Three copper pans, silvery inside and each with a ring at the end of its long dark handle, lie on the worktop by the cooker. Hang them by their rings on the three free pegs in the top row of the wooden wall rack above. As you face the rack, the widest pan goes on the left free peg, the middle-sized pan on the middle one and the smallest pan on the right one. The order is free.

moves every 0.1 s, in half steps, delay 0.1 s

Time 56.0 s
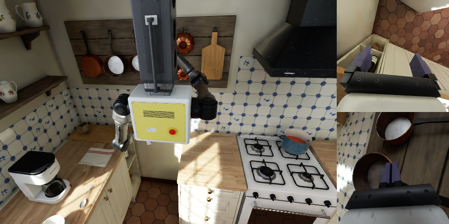C532 R469597606447550568469414540003e548632555 L443779574513599504507503400094e404718499

R469490525502500497500
R468490531
R477492535
R493498536
R502500534
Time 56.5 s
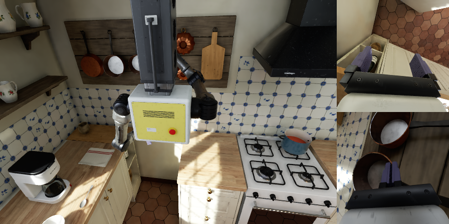C532 R463596613447551568468414540003e542628555 L443779574513599504507503400094e404718499

R505504532
R505508529503500499500
R505512525506500499500
R506514520507500497500
R505514515507500497500
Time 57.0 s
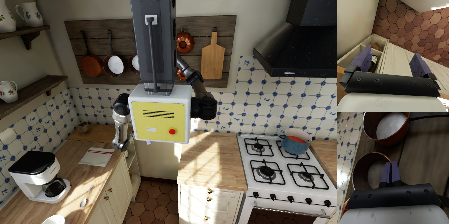C532 R464599621447550569468413538003e541629555 L443779574513599504507503400094e404718499

R503514514508500498500
hold
R502502504
hold
hold
R500498500500500500529
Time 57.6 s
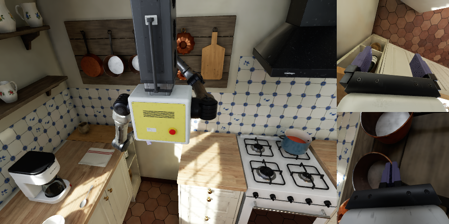C532 R465601623447547571467412535003e541631555 L443779574513599504507503400094e404718499

hold
R500498500
R500500500501500498500
hold
hold
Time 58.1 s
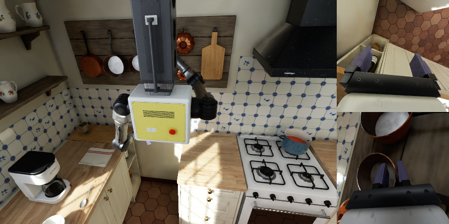C532 R465601623447547571467412535028e541631555 L443779574513599504507503400094e404718499

hold
hold
hold
hold
R499500497500500500515
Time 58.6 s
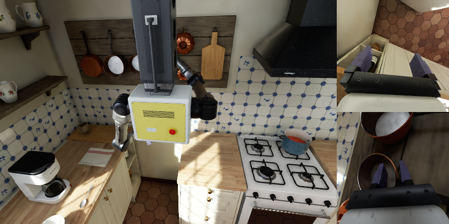C532 R465601623447547571467412535032e541631555 L443779574513599504507503400094e404718499

R500498486
R501494472
R502488449e519500500
R502486430
R507486416
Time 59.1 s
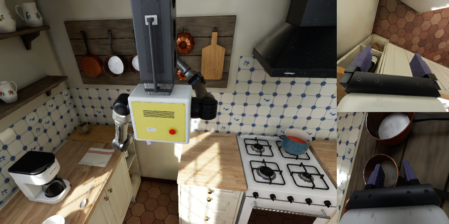C532 R465599615447547571467412534047e543632555 L443778574513599504507503400094e404718499

R513496413
R526510419
R539530430
R549546439
R554552447e558550488
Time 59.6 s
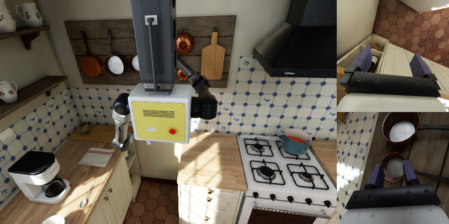C532 R471602595447547571467412534047e551637554 L443779575513599504507503400094e404718499

R549548458
R539538466
R522522481
hold
R500502500
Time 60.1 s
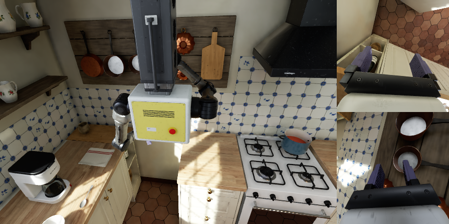C532 R481611586447547571467412534047e562648551 L443779574513599504507503400094e404718499

hold
hold
hold
hold
hold
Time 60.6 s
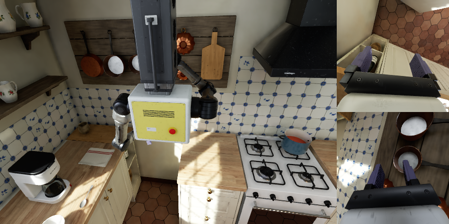C532 R481611586447547571467412535047e562648551 L443779574513599504507503400094e404718499

hold
hold
hold
hold
hold
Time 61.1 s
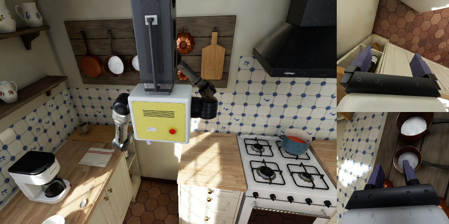C532 R481611586447547571467412535047e562648551 L443779574513599504507503400094e404718499

done
